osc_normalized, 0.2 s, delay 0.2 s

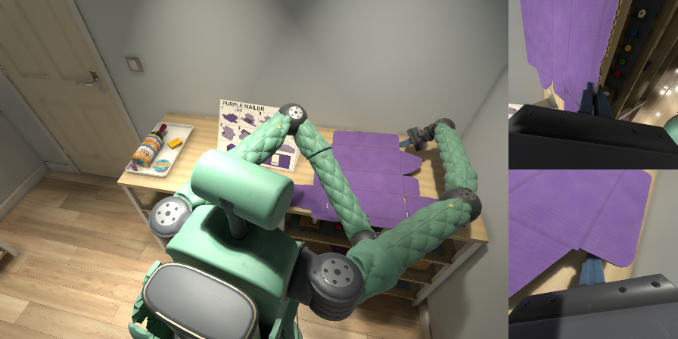R 992 -370 880, -13 73 -67, 47 64 61, 0. L 493 -281 866, 77 16 -62, -60 -13 -79, 5. Base. Camera -230 -231 1902, 59 33 -74, 42 -90 -7

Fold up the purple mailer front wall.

[-0.021, -0.005, 0.054, 0.000, 0.000, 0.000, 1.00, 0.006, -0.001, 0.013, -0.015, 0.046, 0.003, 0.91, 0.000, 0.000, 0.000]
